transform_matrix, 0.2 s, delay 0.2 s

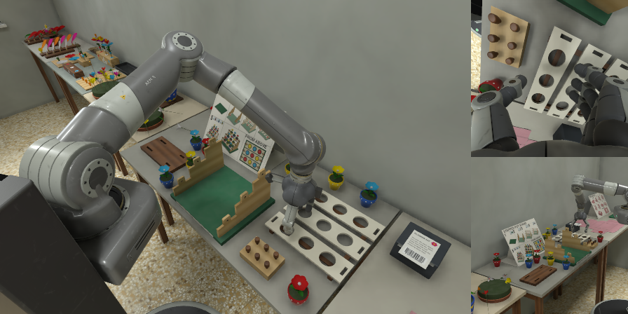R 397 -377 129, 1 2 -100, 99 -16 0, 87, tips 0 -57 176, 30 54 178, 0 54 178, -30 55 178. Base. Camera -200 -419 856, 72 28 -63, 31 -95 -6
matrix: 0.164 0.986 0.007 0.397 0.986 -0.164 0.024 -0.377 0.025 0.002 -1.000 0.129; gripper: 0.087; thumb: 0.000 -0.057 0.176; index: 0.030 0.054 0.178; middle: 0.000 0.054 0.178; ring: -0.030 0.055 0.178
base: 0.000 0.000 0.000

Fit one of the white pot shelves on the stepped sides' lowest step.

matrix: 0.474 0.881 0.001 0.378 0.881 -0.474 -0.002 -0.423 -0.001 0.002 -1.000 0.082
